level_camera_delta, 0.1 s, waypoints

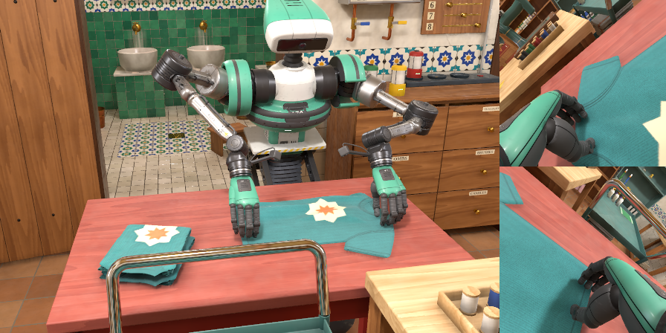R -6 622 1151, 1 100 -1, 16 -1 -99, 36, tips 15 21 124, 21 73 125, 4 72 125, -12 73 122, -28 75 109. L 352 623 1208, 0 100 0, -16 0 99, 36, tips 15 -21 124, 21 -72 125, 4 -73 125, -12 -73 122, -28 -75 109. Base. Camera 644, -1 36 93, 100 1 0

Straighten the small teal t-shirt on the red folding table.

R500507500500500500499t500500500i500500500m500500500r500501500l500499500 L500507500500500500501t500500500i500500500m500500500r500500500l500500500 B500500500
